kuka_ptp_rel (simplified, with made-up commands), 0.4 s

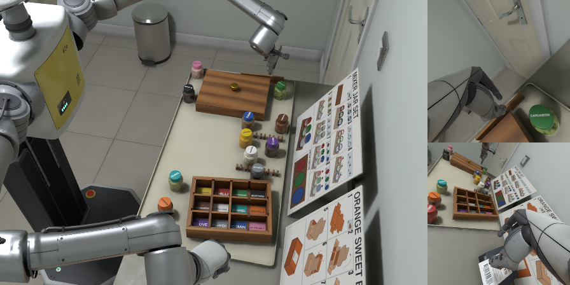R joints 72 90 -73 98 124 -53 -40, 614 -443 194, -1 0 -100, 57 82 -1, 32, tips 13 17 134, 16 84 135, 7 47 80, -11 44 72. L joints 83 60 -97 69 -114 80 -71, 711 448 78, 0 4 -100, -24 -97 -4, 5, tips 16 -35 134, 17 -66 136, 7 -47 80, -11 -44 71. Torso joints 747. Base. Camera 694 -827 1099, -11 64 -76, 99 16 0

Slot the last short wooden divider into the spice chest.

R: PTP_REL {A1 0.01, A2 0.19, A3 0.01, A4 0.27, A5 -0.02, A6 0.08, A7 0.08}
R: GRIP(31.5)
L: PTP_REL {A1 -1.34, A2 -6.64, A3 0.96, A4 -12.31, A5 2.32, A6 3.93, A7 2.46}
L: GRIP(5.5)
